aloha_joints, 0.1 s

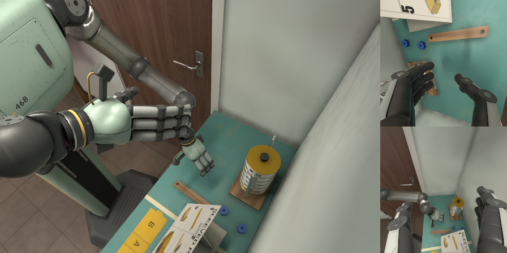R joints 73 49 -42 134 -62 -2 -171, 471 1 648, 35 82 -45, 93 -33 12, 126, tips 0 -75 145, 23 74 147, 0 74 147, -23 74 147. L joints 12 24 -28 100 -60 -63 65, 508 130 143, 35 -13 -93, -82 44 -37, 41, tips 0 31 144, 23 -27 146, 0 -27 146, -23 -27 146. Torso joints 925. Base. Camera 657 -249 988, -25 53 -81, 94 35 -6
[0.213, 0.419, -0.494, 1.742, -1.042, -1.108, 1.139, 0.32, 0.000, 0.031, 0.144, 0.023, -0.027, 0.146, 0.000, -0.027, 0.146, -0.023, -0.027, 0.146, 1.268, 0.854, -0.733, 2.339, -1.077, -0.028, -2.989, 1.00, 0.000, -0.075, 0.145, 0.023, 0.074, 0.147, 0.000, 0.074, 0.147, -0.023, 0.074, 0.147, 0.925, 0.000, 0.000, 0.000]

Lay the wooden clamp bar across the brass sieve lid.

[0.278, 0.416, -0.555, 1.664, -1.129, -1.043, 1.002, 0.34, 0.000, 0.031, 0.145, 0.023, -0.029, 0.147, 0.000, -0.029, 0.147, -0.023, -0.030, 0.147, 1.268, 0.854, -0.733, 2.339, -1.077, -0.028, -2.990, 1.00, 0.000, -0.075, 0.145, 0.023, 0.074, 0.147, 0.000, 0.074, 0.147, -0.023, 0.074, 0.147, 0.925, 0.000, 0.000, 0.000]
